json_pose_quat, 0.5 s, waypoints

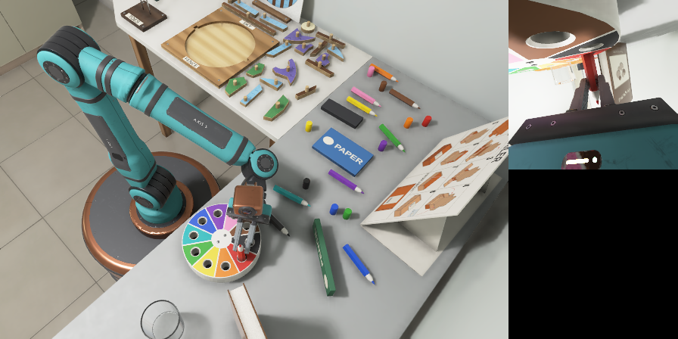R 524 -193 93, 17 -93 -31, 98 18 0, 19. Base. Camera 704 -513 1027, -22 50 -84, 92 39 -1
{"arm": {"position": [0.524, -0.193, 0.093], "rotation": [0.450, 0.519, 0.622, -0.376], "gripper": 0.019}, "base": [0.000, 0.000, 0.000]}

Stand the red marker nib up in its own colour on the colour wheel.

{"arm": {"position": [0.524, -0.193, 0.090], "rotation": [0.447, 0.518, 0.626, -0.375], "gripper": 0.032}}
